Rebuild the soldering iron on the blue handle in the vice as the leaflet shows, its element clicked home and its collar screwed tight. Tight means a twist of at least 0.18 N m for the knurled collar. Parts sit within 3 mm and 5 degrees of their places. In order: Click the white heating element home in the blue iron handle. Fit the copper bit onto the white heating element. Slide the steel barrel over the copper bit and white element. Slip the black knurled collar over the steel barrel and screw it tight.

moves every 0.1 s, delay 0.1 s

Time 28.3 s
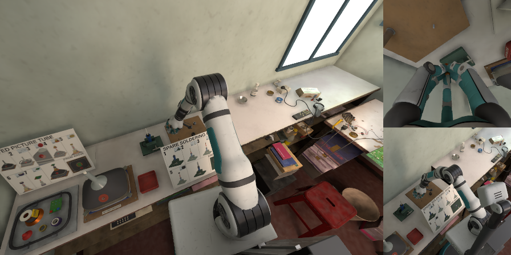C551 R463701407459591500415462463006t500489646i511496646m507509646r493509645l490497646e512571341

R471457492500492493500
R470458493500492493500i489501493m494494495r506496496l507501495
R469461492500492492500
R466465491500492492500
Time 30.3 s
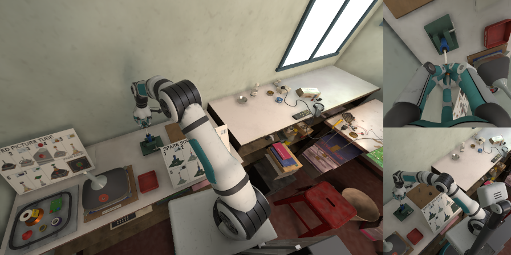C551 R427675398485598491422483440007t500490646i509494645m506510645r493509645l490496645e492570329

Ri493505495m496493495
hold
hold
hold
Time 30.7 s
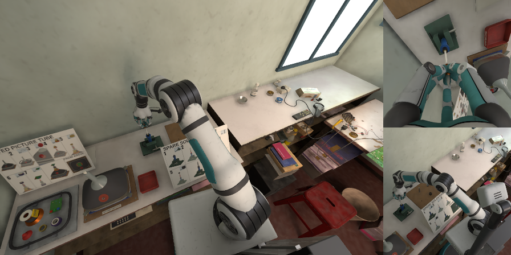C551 R427675399485598491422483440006t500490645i509495645m507510645r493509645l491496645e492570329

R501499499502500500500i492506495m495492495r505494496l506502496
R502499499503500500500
R502499499503500500500
R502500499
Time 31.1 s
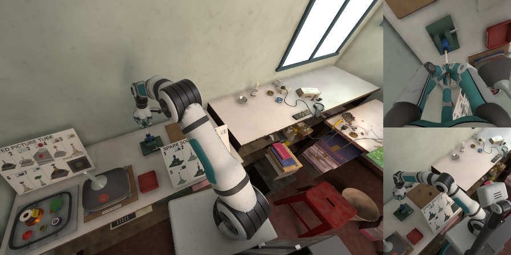C551 R427675399485599494422485439006t500490645i509495645m507510645r493509645l491497645e492569329

R501501499501500500500
R501503499
R501505499i493506495
R501506499
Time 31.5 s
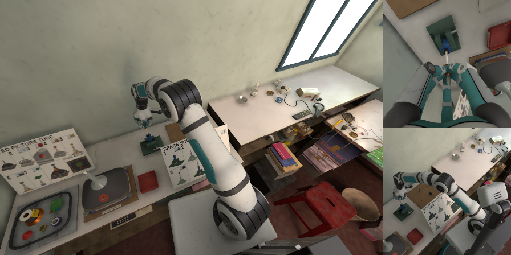C551 R427676398485599495422485439006t500490645i509495645m507510645r493509645l491497645e492569328

R501507500
R502508499
R502509499
R501510499
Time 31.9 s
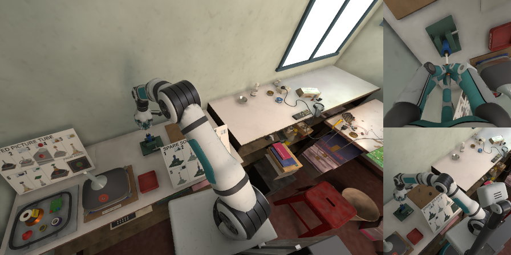C551 R427680398485599495422485439006t500490645i510496645m507510645r493509645l491497645e491570329

R501509500i493507496m495491495r507494496l506502497
R501505500
R501502499
R501501499
